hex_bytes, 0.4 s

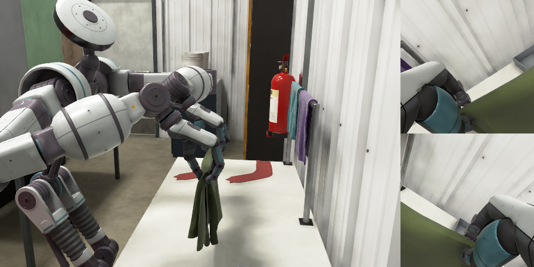R 12 372 937, 9 100 -2, 99 -9 -13, 3, tips 22 50 151, 30 74 154, 6 73 154. L 41 375 1168, 8 100 0, -99 8 13, 4, tips 22 -50 151, 30 -74 154, 6 -74 153. Base. Camera 1502, 0 26 97, 100 0 0

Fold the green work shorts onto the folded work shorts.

800800800800800800FFF800800800800800800800800800800800800800800800FFF800800800800800800800800800800653800
